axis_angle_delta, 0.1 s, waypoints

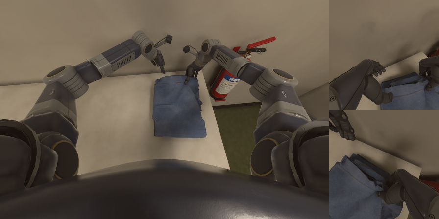R 558 -136 911, -59 26 -76, 80 8 -59, 3, tips 24 34 125, 21 56 127, 6 49 125, -13 47 122, -28 49 110. L 602 8 985, -19 -36 -91, -97 -9 24, 65, tips 15 -7 124, 21 -87 125, 4 -87 125, -12 -87 121, -28 -89 109. Base. Head 0 66. Camera 94 0 1538, 40 0 -91, 0 -100 0

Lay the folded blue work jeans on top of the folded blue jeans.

right position: 0.4 -0.2 0.0; rotation: 0.04 0.98 -0.17 0.3; gripper: 0.0; thumb: -0.4 4.2 -2.2; index: -0.2 -2.7 -1.2; middle: -0.1 -1.0 -0.6; ring: 0.0 0.0 0.0; little: 0.0 0.1 0.0
left position: 0.0 -0.1 0.0; gripper: 6.5; thumb: 0.0 0.0 0.0; index: 0.0 0.0 0.0; middle: 0.0 -0.1 0.0; ring: 0.0 -0.1 0.0; little: 0.0 0.0 0.0
base: 0.0 0.0 0.0
head: -0.3 -0.7
